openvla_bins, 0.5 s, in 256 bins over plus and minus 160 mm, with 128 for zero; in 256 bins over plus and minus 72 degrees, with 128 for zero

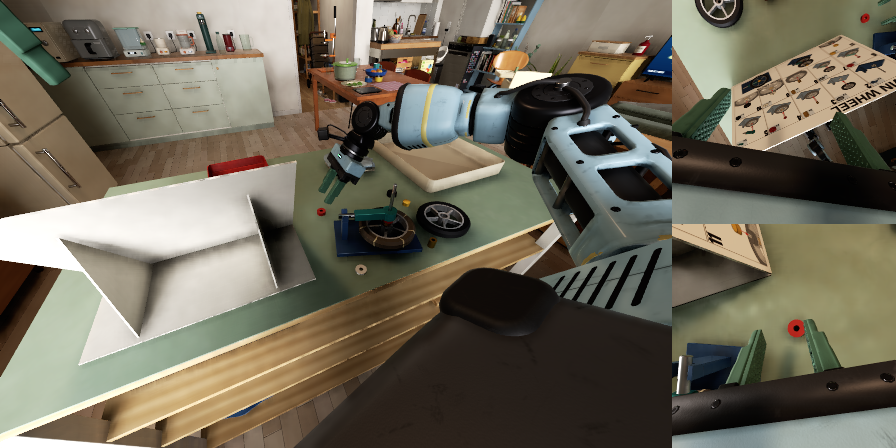R -26 -81 605, -51 74 44, -33 -65 69, 43. L -348 -166 236, 7 51 86, 97 16 -18, 110. Base. Camera 430, 0 -73 -68

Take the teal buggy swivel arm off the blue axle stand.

181 106 65 128 139 137 110 128 128 128 128 128 128 255 128 128 128
